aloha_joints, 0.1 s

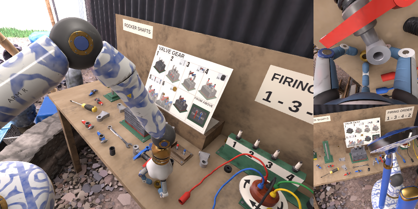R joints -2 55 -20 99 33 31 15, 523 -108 1, 1 0 -100, 60 -80 1, 42, tips 0 -29 133, 25 15 133, -25 14 132. Torso joints 586. Base. Camera 232 -361 609, 59 60 -54, 74 -67 7
[-0.040, 0.960, -0.354, 1.732, 0.571, 0.546, 0.260, 0.30, 0.000, -0.029, 0.133, 0.025, 0.015, 0.133, -0.025, 0.014, 0.132, 0.586, 0.000, 0.000, 0.000]

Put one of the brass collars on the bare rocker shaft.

[-0.033, 0.970, -0.347, 1.731, 0.575, 0.534, 0.254, 0.29, 0.000, -0.029, 0.133, 0.025, 0.015, 0.132, -0.025, 0.014, 0.132, 0.586, 0.000, 0.000, 0.000]
